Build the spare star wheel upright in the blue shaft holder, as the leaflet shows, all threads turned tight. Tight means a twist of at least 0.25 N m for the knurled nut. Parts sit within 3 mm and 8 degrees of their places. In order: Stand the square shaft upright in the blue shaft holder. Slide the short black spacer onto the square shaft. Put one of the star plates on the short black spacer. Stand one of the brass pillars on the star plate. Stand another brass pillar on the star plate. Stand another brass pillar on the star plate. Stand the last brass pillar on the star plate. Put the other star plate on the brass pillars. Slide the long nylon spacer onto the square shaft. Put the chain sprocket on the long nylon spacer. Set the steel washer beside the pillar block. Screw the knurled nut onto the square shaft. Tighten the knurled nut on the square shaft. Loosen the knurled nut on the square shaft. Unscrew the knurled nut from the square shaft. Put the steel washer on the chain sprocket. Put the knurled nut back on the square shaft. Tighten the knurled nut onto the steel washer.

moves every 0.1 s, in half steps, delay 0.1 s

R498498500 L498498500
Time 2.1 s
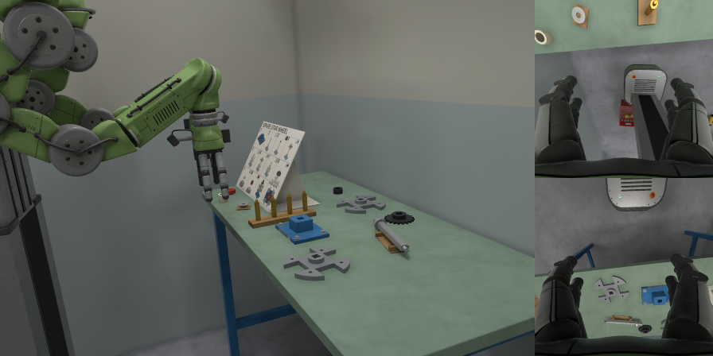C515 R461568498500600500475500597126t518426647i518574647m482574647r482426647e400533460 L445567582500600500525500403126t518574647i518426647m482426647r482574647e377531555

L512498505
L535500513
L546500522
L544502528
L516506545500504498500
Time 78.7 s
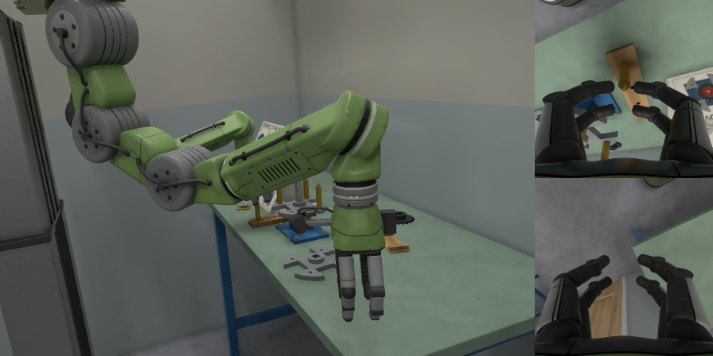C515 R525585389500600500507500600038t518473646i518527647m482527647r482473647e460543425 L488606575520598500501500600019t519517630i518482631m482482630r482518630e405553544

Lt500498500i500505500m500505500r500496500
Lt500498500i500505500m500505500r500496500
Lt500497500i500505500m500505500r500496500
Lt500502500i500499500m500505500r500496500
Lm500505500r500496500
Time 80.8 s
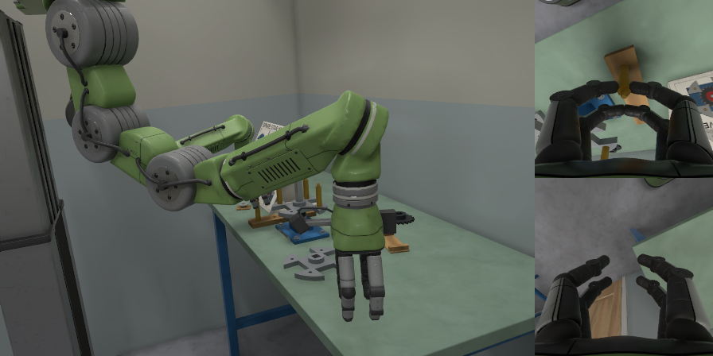C515 R525585389500600500507500600038t518473646i518527647m482527647r482473647e460543425 L487605576521598500500500600011t519513630i518486630m482495630r482507630e404553544

L491432461500474500500
L492424423500452500500
L506430400500434500500
L525442396498424500500
L550454408498418500500
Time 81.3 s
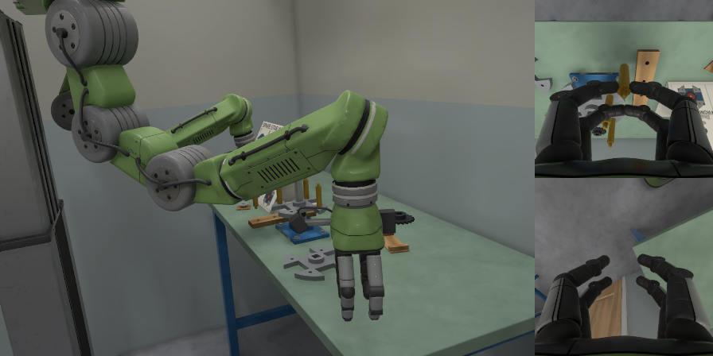C515 R525585389500600500508500600038t518473646i518527647m482527647r482473647e460543425 L489587556519598510454499589011t519513630i518486630m482495630r482507631e403546539

L570460426498418500500
Re500498500 L587466445498424500500e608458485
L587476465498436498500
L558496483498460498500
L525514494498482498500
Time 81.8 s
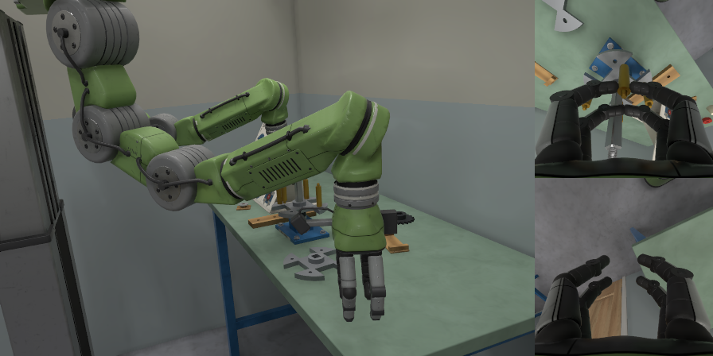C515 R526585389500600500507500600038t518473646i518527647m482527647r482473647e460542426 L508580543510598519412499547011t519513630i518486630m482495630r482507631e425537536

L504514500
hold
hold
hold
L500500500
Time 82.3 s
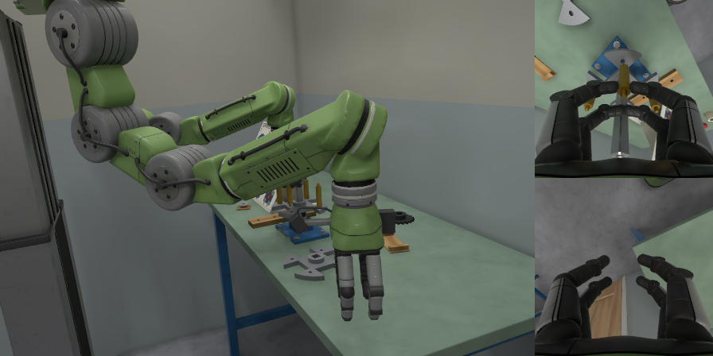C515 R525585389500600500508500600038t518473646i518527647m482527647r482473647e460542426 L510583543509598519410500544011t519513630i518486630m482495630r482507631e428537536

hold
hold
hold
hold
hold
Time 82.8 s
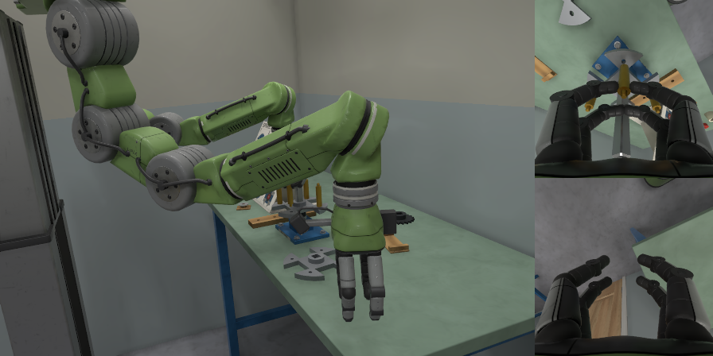C515 R525585389500600500507500600038t518473646i518527647m482527647r482473647e460542426 L510583543510598519410500544011t519513630i518486630m482495630r482507631e428537536

L498500502
L498506500
L498510498498498502500
L496510498
L496508500
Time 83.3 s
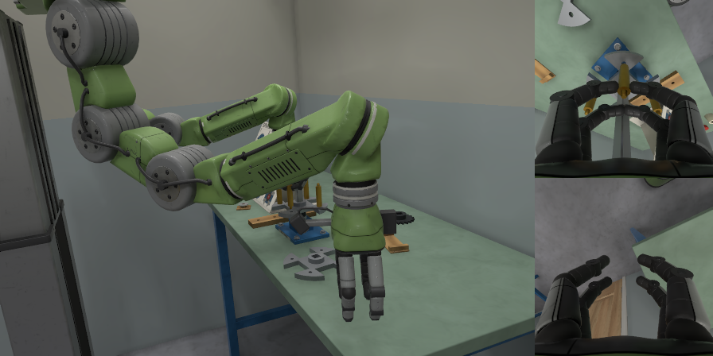C515 R525585389500600500507500600038t518473646i518527647m482527647r482473647e460542426 L510585542508598518410500543011t519513630i518486630m482495630r482507631e428537536

L496508500
L498508500
L498510500
L498510502
L498510502
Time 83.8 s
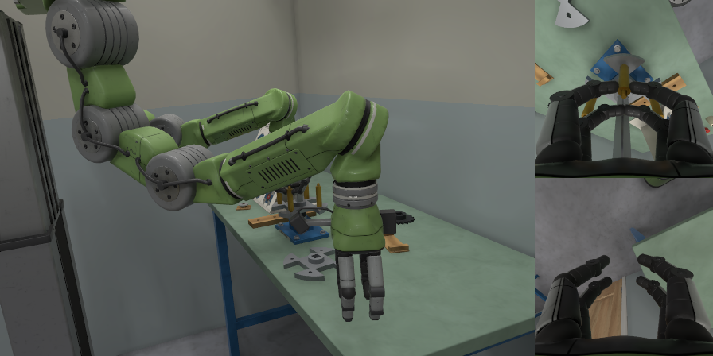C515 R525585389500600500507500600038t518473646i518527647m482527647r482473647e460542426 L510588542508598518410500543011t519513630i518486630m482495630r482507631e428538536

L498506502
hold
hold
hold
hold
L496498504t500497499i500505498m500505498r500495498
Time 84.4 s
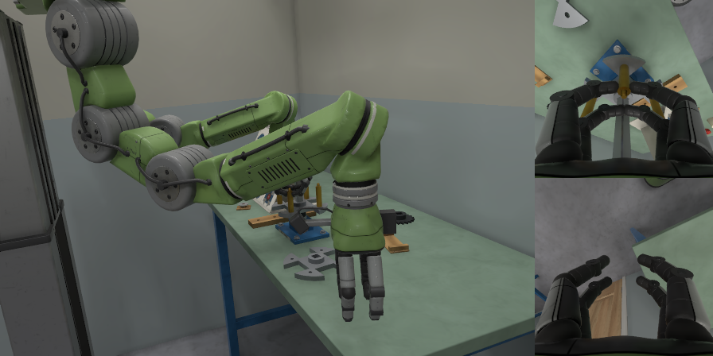C515 R525585389500600500507500600038t518473646i518527647m482527647r482473647e460542426 L510589542509598518410500543011t519513630i518486630m482495630r482507631e428539536

Lt500500501i500501500m500501500r500499500
L496498504t500501500i500499500m500499500r500501500
Lt500502499i500498499m500498499r500502499
L498498502t500502499i500498499m500498499r500502499
L498492500t500503500i500497500m500497500r500503500
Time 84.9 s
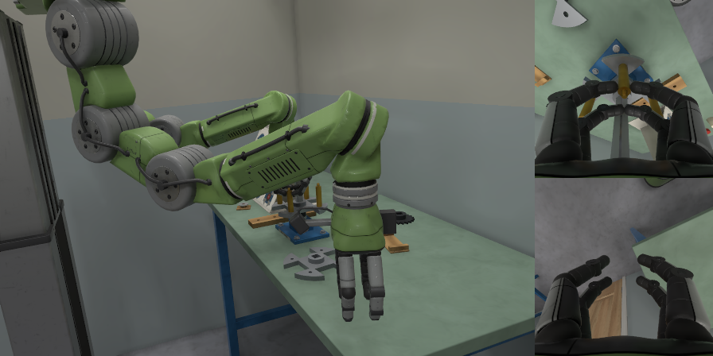C515 R525585389500600500507500600038t518473646i518527647m482527647r482473647e460542426 L510589543508598518410500543015t519516630i518484630m482493630r482509630e428539536

L494472496t500507500i500492500m500488500r500511500
L493452487t500501500i500498500m500492500r500506500
L499454466498506502500t500504500i500494500m500489500r500509500
L509470441494514503500t500508500i500491500m500488500r500511500
L520498409490524505500t500510500i500489500m500487500r500512500
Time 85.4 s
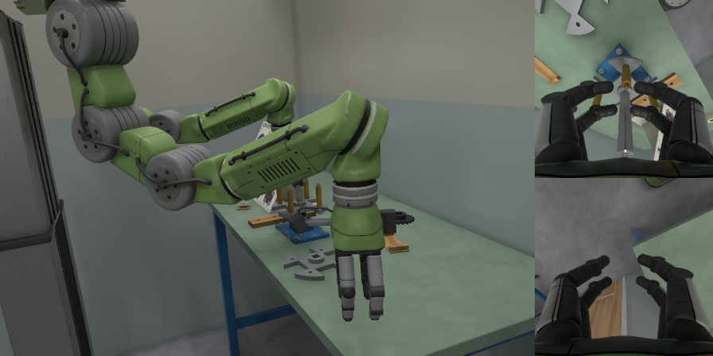C515 R525585389500600500507500600038t518473646i518527647m482527647r482473647e460542426 L510580537509598517411500546026t519521631i518478630m482482630r482518631e428535535

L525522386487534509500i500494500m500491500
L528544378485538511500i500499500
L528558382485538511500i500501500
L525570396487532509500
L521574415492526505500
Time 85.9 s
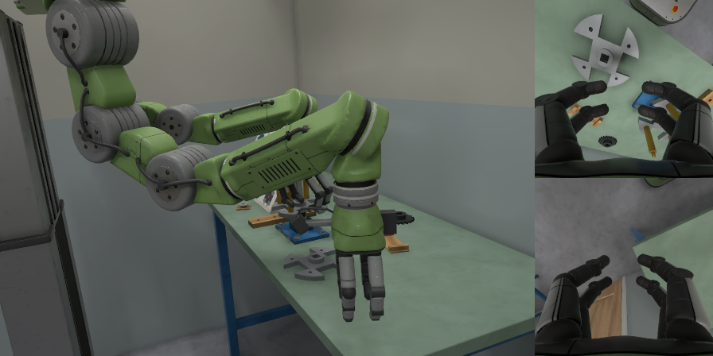C515 R525585389500600500507500600038t518473646i518527647m482527647r482473647e460542426 L518593503501600503431498573043t519530630i518471630m482471631r482529631e443531523

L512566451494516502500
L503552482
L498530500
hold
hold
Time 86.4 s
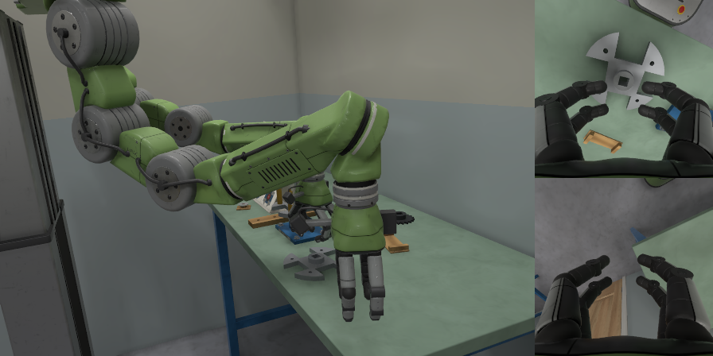C515 R525585389500600500507500600038t518473646i518527647m482527647r482473647e460542426 L520604497500600500437499577042t519530630i518471630m482471631r482529631e447532520

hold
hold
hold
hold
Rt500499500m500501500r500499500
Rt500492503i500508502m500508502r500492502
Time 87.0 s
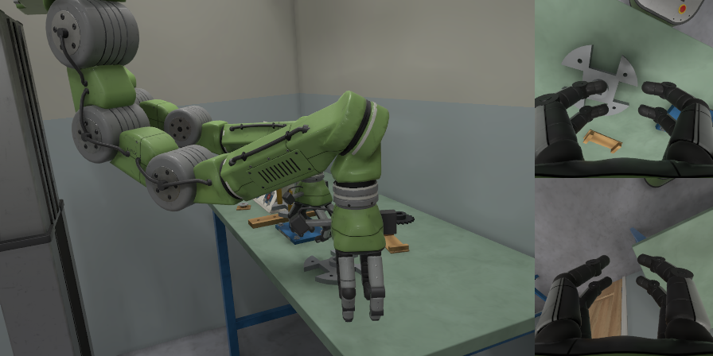C515 R525585389500600500507500600038t518473646i518527647m482527647r482473647e460542426 L520604497500600500437500577042t519530630i518471630m482471631r482529631e446533520

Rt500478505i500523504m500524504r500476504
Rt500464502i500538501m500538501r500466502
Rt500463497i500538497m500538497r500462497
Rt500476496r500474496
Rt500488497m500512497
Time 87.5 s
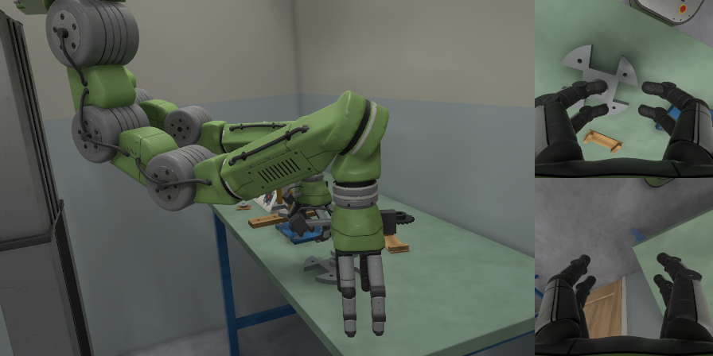C515 R525585389500600500507500600108t518438650i518562650m482562650r482440650e460542426 L520604497500600500437500577042t519530630i518471630m482471631r482529631e446533520

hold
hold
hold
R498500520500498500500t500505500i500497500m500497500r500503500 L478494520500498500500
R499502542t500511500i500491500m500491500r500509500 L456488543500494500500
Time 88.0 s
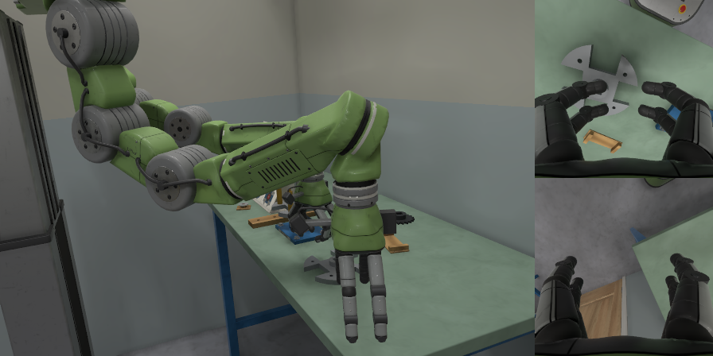C515 R525585389500600500507500600126t518426647i518573647m482574647r482426647e460542426 L520604497500600500437500577042t519530630i518471630m482471631r482529631e446533520

R499502564500494500500t500512500i500488500m500488500r500511500 L434484567500488500500e433536539
R499506584500490500500t500510500i500489500m500489500r500510500 L421480586500484500500e418538545
R502508598500488498500t500507500i500489500m500489500r500510500 L414478599500482500500
R503512605500486498500t500505500i500489500m500489500r500510500 L415478605500480502500
R505514605502486500500t500505500i500489500m500489500r500510500 L421478608500478502500
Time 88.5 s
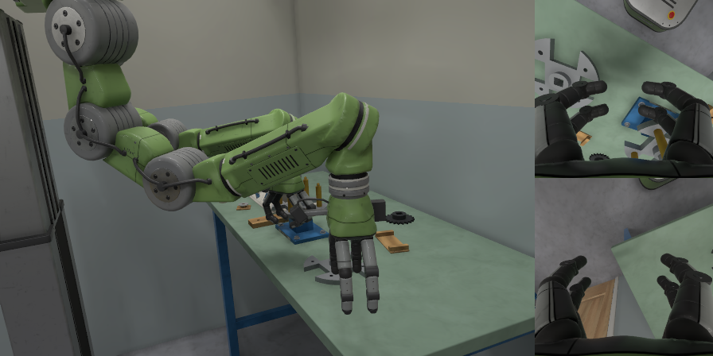C515 R526587411500600500499500600098t518442647i518556647m482557647r482442647e455546436 L501599518502600500427501568042t519529630i518471630m482471631r482529631e421542533

R507514605502484500500t500506500i500489499m500489500r500510500 L427476612502476502500
R505512605502484500500t500507499i500489494m500489495r500510498 L432478615502474504500
R505512609502482500500t500508500i500488490m500489491r500511494 L438478619502474504500
R505512607502482500500t500508499i500487485m500488485r500512488 L446478624502476502500
R505512607502484498500t500508495i500490489m500489488r500512486 L453476627502476502500e482498519
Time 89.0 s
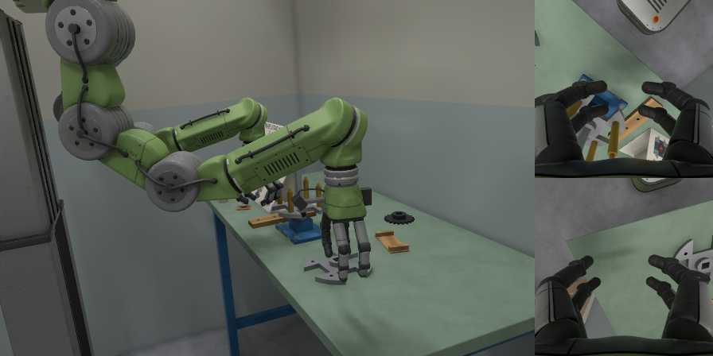C515 R528591440499600500483500599069t518452647i518537639m482538640r482459643e454549444 L483593549501600499414501550042t519529630i518471630m482471631r482529631e406542540

R505512607502484498500t500509492i500497494m500496494r500509490e503508516 L463476629502476502500e500498522
R507510605500484500500t500509489i500498499m500497498r500503495 L471476628502476502500e516494527
R509510605500484500500t500511489i500499500m500502500r500498500 L480476625502480500500
R507514605502486500500t500509497i500491497m500493497r500505497 L488478617502484500500
R508512601502488498500t500497502i500499499m500498499r500502499 L495482590502488502500
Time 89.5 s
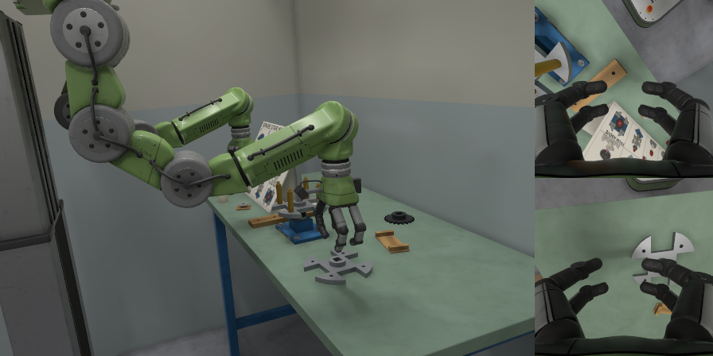C515 R530595467499600499470500595047t518466635i518530631m482531631r482469631e457549451 L475587580501600499406501533042t519529630i518471630m482471631r482529631e408541546

R506514593502490498500t500498499i500501500 L497488560502492500500
R504516573502492498500t500501495m500502501 L498492530
R502520546502494498500i500501500m500501500r500501500
R500524522t500506498i500491497m500491497r500510497
R500526504t500500499i500500501m500501500r500499500
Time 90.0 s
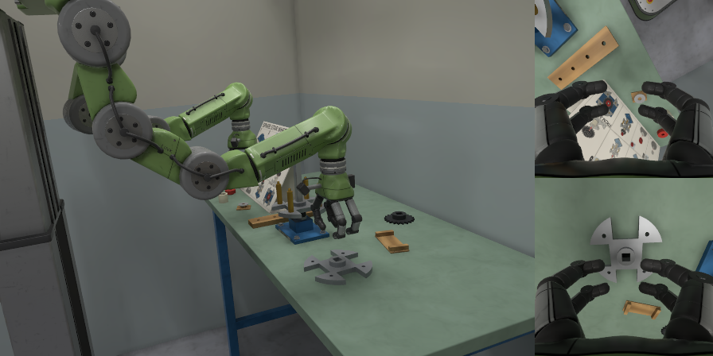C515 R532600490500600499461500592042t518470631i518528630m482528630r482472630e461549460 L475585594500600500404500527042t519529630i518471630m482471631r482529631e412539552

R500518498t500501500i500502501m500502501r500497501
R500504498t500499500
hold
hold
hold
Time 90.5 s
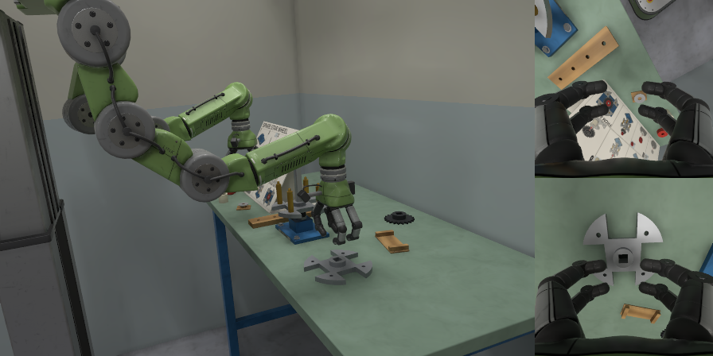C515 R532603490500600500461500592042t518471631i518529630m482529631r482471631e461550460 L475585594500600500404500527042t519529630i518471630m482471631r482529631e412539552

hold
hold
R498500494 L498498496
hold
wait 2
R498520498
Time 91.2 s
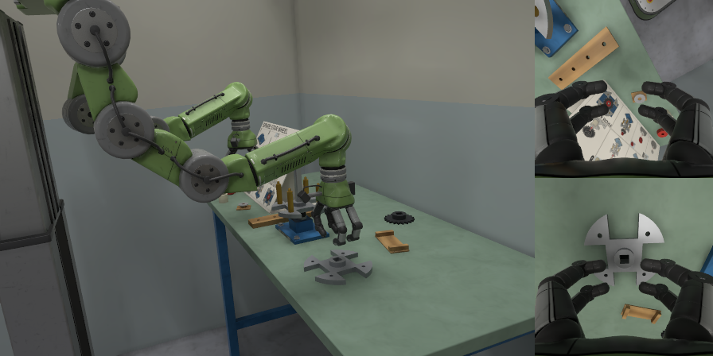C515 R532604489500600500461500592042t518471631i518529630m482529631r482471631e461550460 L475585594500600500404500527042t519529630i518471630m482471631r482529631e412539551

R498542498
R498554496
R498556496t500504500i500497500m500497500r500503500
R498548498502500500500t500506500i500495500m500495500r500505500
R498534500m500495500r500505500
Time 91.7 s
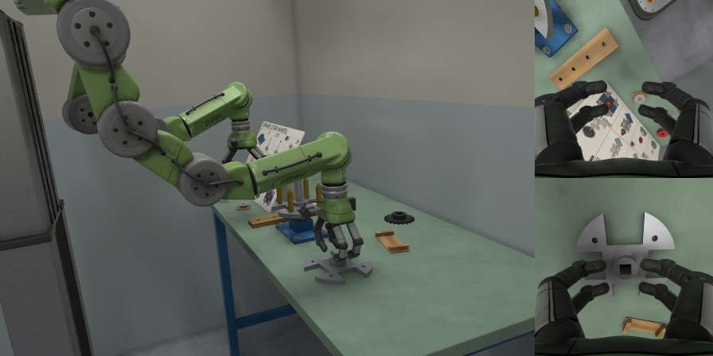C515 R532616489500600500461500592038t518473631i518527630m482527631r482472631e461553459 L475585594500600500404500527042t519529630i518471630m482471631r482529631e412539551

R498516500t500503500i500495500m500495500r500505500
Ri500495500m500495500r500505500
Rt500502500i500495500m500495500r500505500
R498498498t500502500i500495500m500500499r500505500
Rt500503500i500500501m500501500r500505500
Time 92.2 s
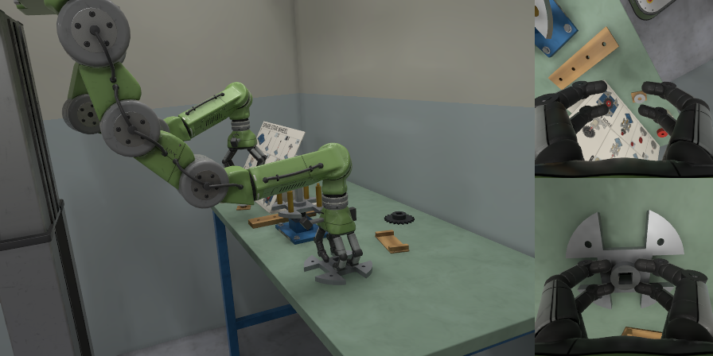C515 R532619489500600501461499592027t518477631i518521631m482522631r482479631e461553459 L475585594500600500404500527042t519529630i518471630m482471631r482529631e412539551

Rt500504500i500501500r500501500
Rt500504500r500499500
Rt500504500
Rt500504500
Rt500499499i500499499m500498499r500502499
Rt500501498i500494497m500494497r500506497
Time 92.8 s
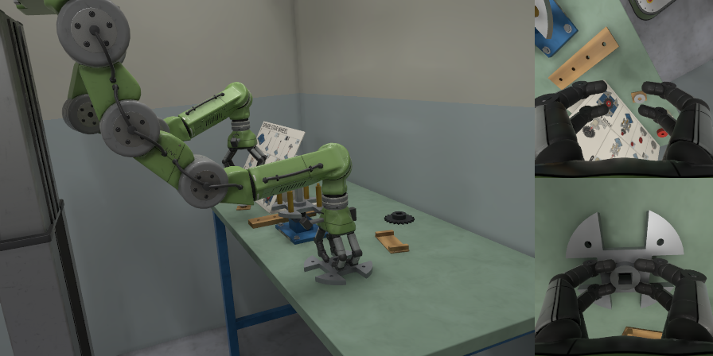C515 R532619489500600501461499592022t518483631i518521630m482522631r482481631e461553459 L475585594500600500404500527042t519529630i518471630m482471631r482529631e412539551

Rt500503497i500491496m500490496r500509496
R498494500t500505498i500491497m500490496r500510496
R498474500t500504498i500492497
R498446502t500505498r500511495
R493420513t500505497i500490496m500489495r500512494
R490400529t500506497i500489495m500487494r500514493
R488390547t500507496i500489494m500487493r500515492
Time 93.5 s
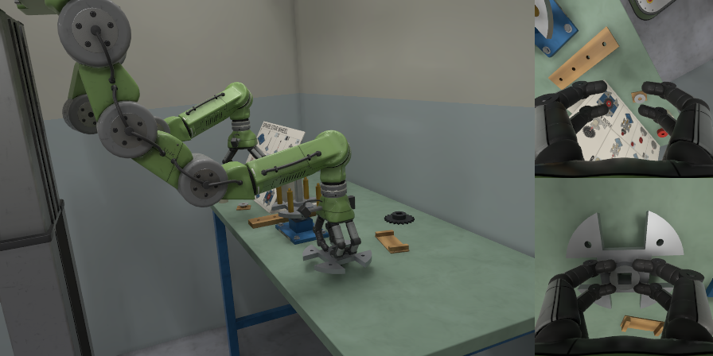C515 R532610490500600501461499592019t518484630i518518630m482521631r482481631e460552459 L475585594500600500404500527042t519529630i518471630m482471631r482529631e412539551

R487388561500502500500i500489494
R484392571t500506496
R484394577500502502500
R483398581500502502500e524428548 Le502502502
R481400585
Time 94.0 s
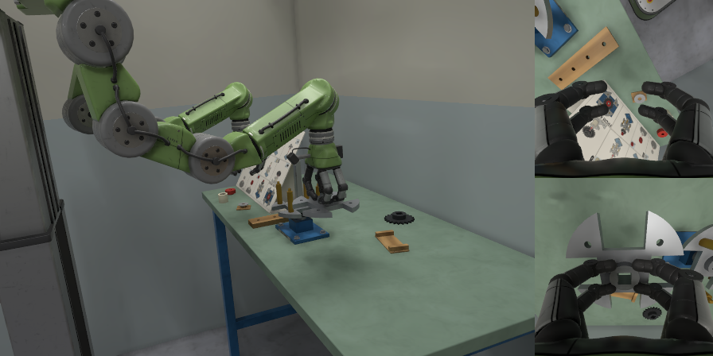C515 R528582507500600501463500593018t519484630i518518630m482521631r482481631e464542468 L475585594500600500404500527042t519529630i518471630m482471631r482529631e412539551

R476408590500502500500
R472418594500504500500
R470426602
R465438604500502500500
R462458597
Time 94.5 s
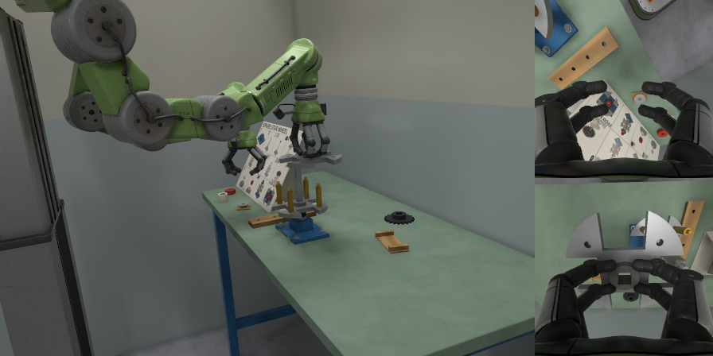C515 R521557535500600500465500594018t519484630i518518630m482521631r482481631e468521487 L475585594500600500404500527042t519529630i518471630m482471631r482529631e412539551

R463478587502502500500
R475506554
R488522519 L498498496
R496518500
Re491470487
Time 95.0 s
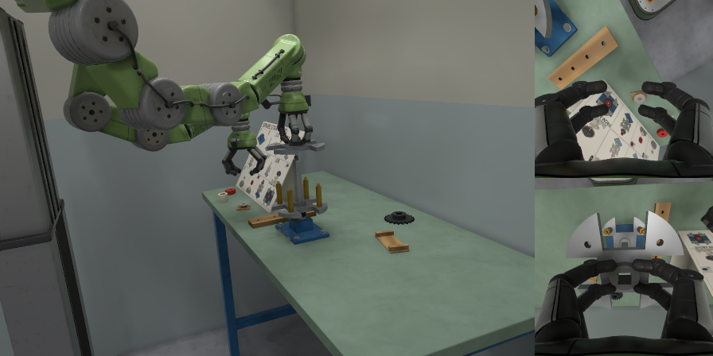C515 R515556552500600499466501594018t519484630i518518630m482521631r482481631e468520496 L475585594500600500404500527042t519529630i518471630m482471631r482529631e412539551

Re493464487
hold
R496498498
Rt500505497i500489495r500515491
hold
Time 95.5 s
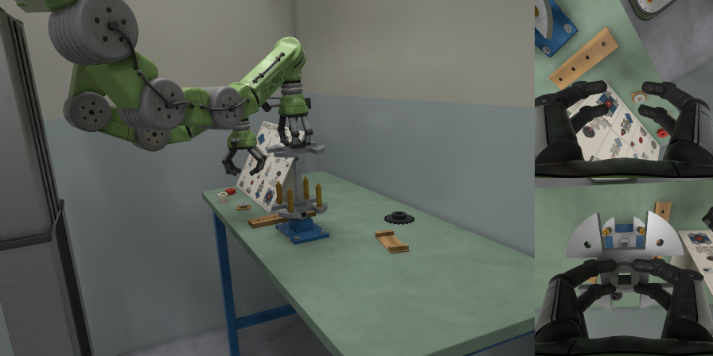C515 R515557552500600500466500594018t519484630i518518630m482521631r482481631e468521496 L475585594500600500404500527042t519529630i518471630m482471631r482529631e412539551

hold
hold
hold
R498496496
R498494494
hold
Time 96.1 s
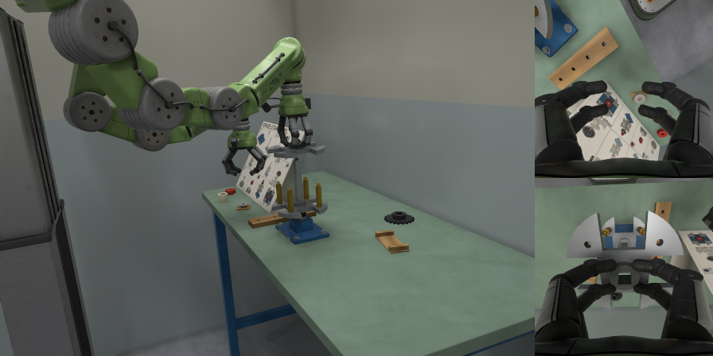C515 R515558551500600500466500594017t519484630i518518630m482521631r482481631e468521495 L475585594500600500404500527042t519529630i518471630m482471631r482529631e412539551

R498496496
Rr500516490
hold
R498498498
R498502498
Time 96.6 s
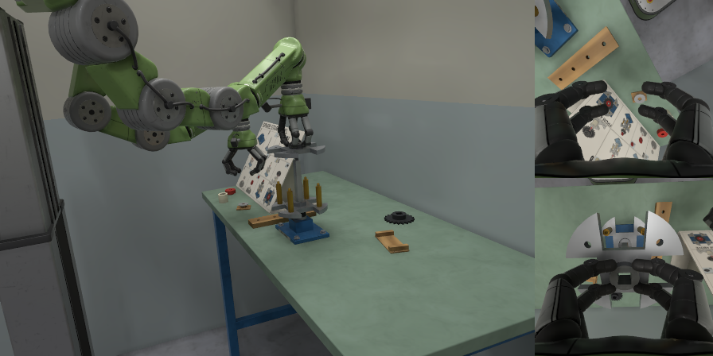C515 R515558551500600500466500594017t519484630i518518630m482521631r482481631e468521495 L475585594500600500404500527042t519529630i518471630m482471631r482529631e412539551

R496504498500502498500
R496506498
R498506498e498496500 Le502502502
R498506498e500494502
R498506496e500500502
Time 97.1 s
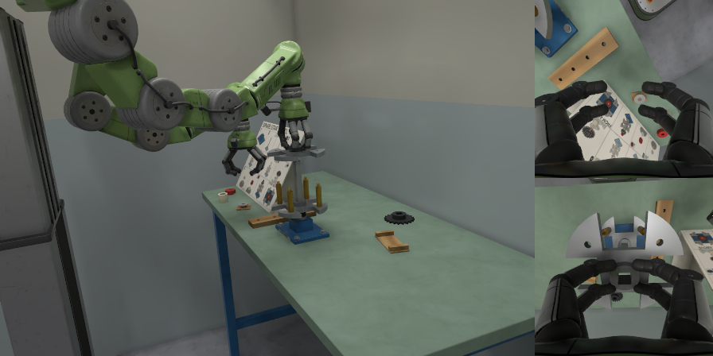C515 R515560552501600500467500594017t519484630i518518630m482521631r482481631e467522495 L475585594500600500404501527042t519529630i518471630m482471631r482529631e412539551

R498506496
R498504498
R498506498
R498506498t499504498i501490495r501516489
R498506496
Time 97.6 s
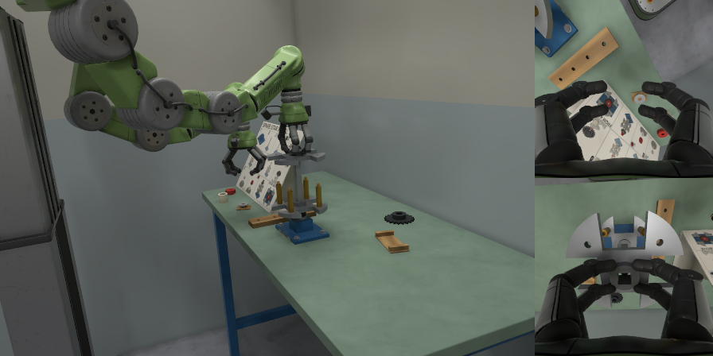C515 R515563552500600500467500594017t519484630i518518630m482521631r482481631e467523495 L475585594500600500404500527042t519529630i518471630m482471631r482529631e412539551

R498506496
R498506496
R498506496
R498506496
R498504496
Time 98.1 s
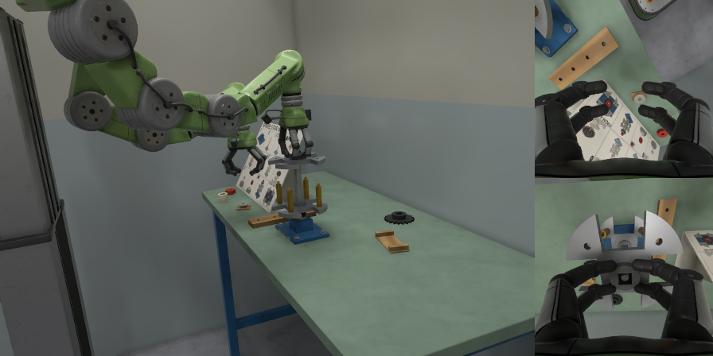C515 R515566551501600500467500594017t518484630i518518630m482522631r482481630e466525494 L475585594500600500404500527042t519529630i518471630m482471631r482529631e412539551

hold
hold
hold
R498512498
R498528498
R498536496
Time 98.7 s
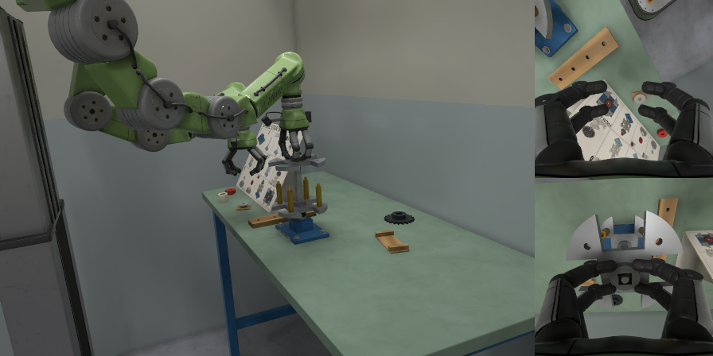C515 R515569551500600500467500594017t518484630i518518630m482522631r482481630e466527494 L475585594500600500404500527042t519529630i518471630m482471631r482529631e412539551

R498538498
R498536498
R498528496
R498514496
hold
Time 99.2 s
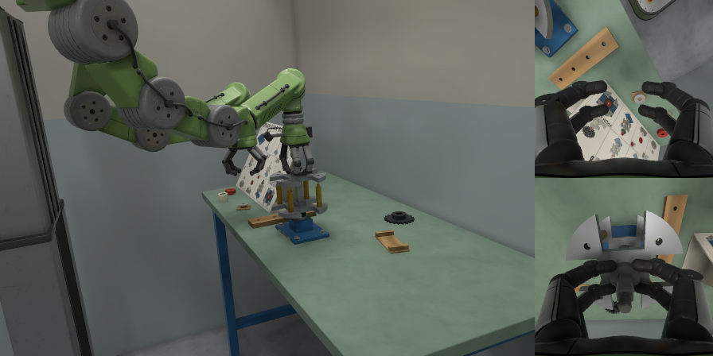C515 R515579551500600500467500594017t518484630i518518630m482522631r482481630e465531493 L475585594500600500404500527042t519529630i518471630m482471631r482529631e412539551

hold
hold
hold
R498498498500504500500
R498502498500506500500t500504499m501485492
R498504498500506500500
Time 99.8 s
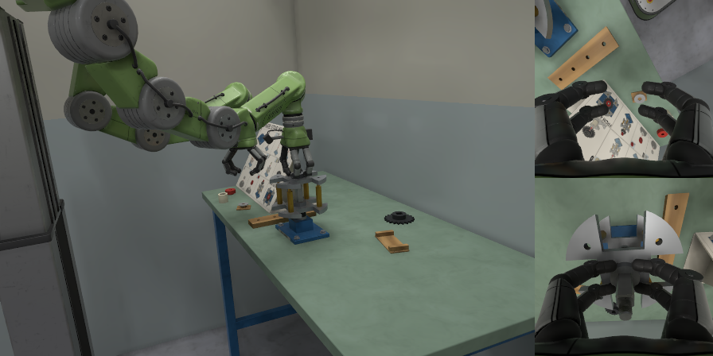C515 R515580551500600500469501595017t518484630i518518630m482522631r482481630e465531493 L475585594500600500404500527042t519529630i518471630m482471631r482529631e412539551

R498504496
R498504496
R498506498
R500506498
R500504496
